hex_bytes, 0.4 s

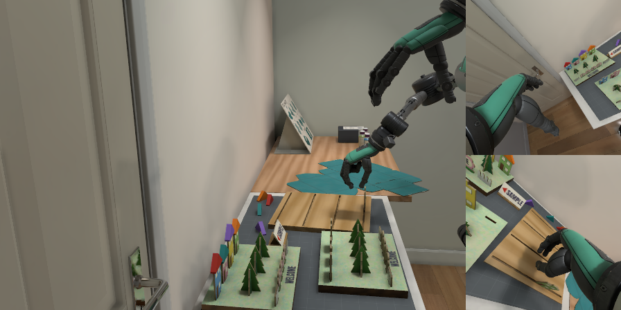R 370 477 1401, 1 100 8, -97 -1 26, 16, tips 15 31 124, 24 62 125, 7 62 125, -10 40 66, -21 39 59. L 297 115 779, 0 100 0, 98 0 -19, 96, tips 15 12 123, 21 -106 124, 4 -106 125, -13 -107 122, -28 -104 102. Base. Camera 621, -1 25 97, 100 4 0

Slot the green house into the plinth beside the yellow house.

44A6FC8D38288AE854D67800800800800800800800800800800800800800800800800800800800800800000800800800800800800800800800800800800800800800800800800
